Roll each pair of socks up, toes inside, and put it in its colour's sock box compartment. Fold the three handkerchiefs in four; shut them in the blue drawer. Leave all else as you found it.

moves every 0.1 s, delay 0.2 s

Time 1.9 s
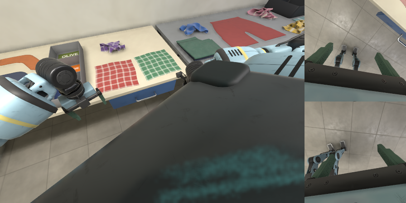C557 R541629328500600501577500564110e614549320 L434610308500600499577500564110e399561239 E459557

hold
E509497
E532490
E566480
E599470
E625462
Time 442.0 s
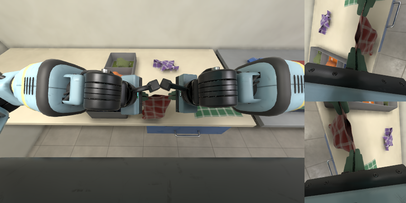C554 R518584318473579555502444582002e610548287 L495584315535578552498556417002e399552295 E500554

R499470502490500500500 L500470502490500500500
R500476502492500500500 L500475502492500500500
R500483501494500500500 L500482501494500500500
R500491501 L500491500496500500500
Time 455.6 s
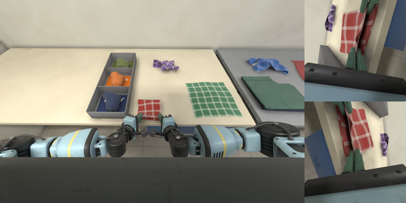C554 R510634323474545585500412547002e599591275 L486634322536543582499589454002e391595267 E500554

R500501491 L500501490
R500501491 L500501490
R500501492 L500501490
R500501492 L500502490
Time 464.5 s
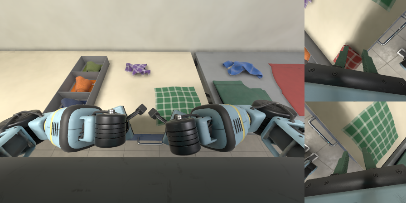C554 R520610299506585552538450578035e592579288 L473610302496585552535550421035e403584285 E500554

B508460500
B508461500
B508462500
B508463500
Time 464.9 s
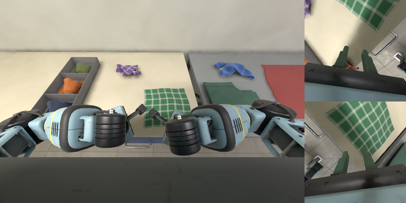C554 R520610299506585552538450578035e590579288 L473610302496585552535550421035e401584284 E500554

B507464500
B507466500
B507468500
B506469500
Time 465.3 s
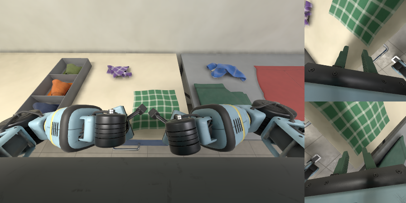C554 R520610299506585552538450578035e592579288 L473610302496585552535550421035e403584284 E500554

B506471500
B506474500
B505476499
B504478499
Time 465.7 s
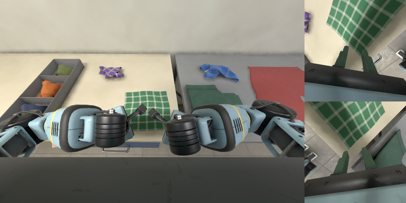C554 R520610299506585552538450578035e590579288 L473610302496585552535550421035e401584284 E500554

B504480500
B504483500
B503486500
B502489500
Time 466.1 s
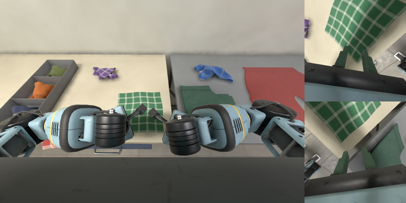C554 R520610299506585552538450578035e591579288 L473610302496585552535550421035e402584285 E500554

B502492500
B501495500
hold
hold
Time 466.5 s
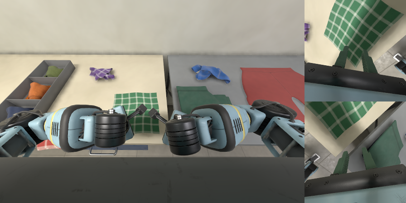C554 R520610299506585552538450578035e590579288 L473610302496585552535550421035e401584284 E500554

hold
hold
hold
R497500501498503501500e495498503 L499500507499497499500e498493503
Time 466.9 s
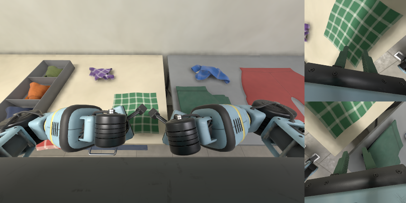C554 R520610299506585552538450578035e590579288 L473610302496585552535550421035e402584284 E500554

R492501501497507502500e489497506 L498500515497493497500e496485507
R487501503495510502500e483495508 L497501524496489496500e495479510
R484502503493513503500e479496509 L496502530495487495500e496476511
R482503503493515504500e478497508 L496501532494485494500e497475511
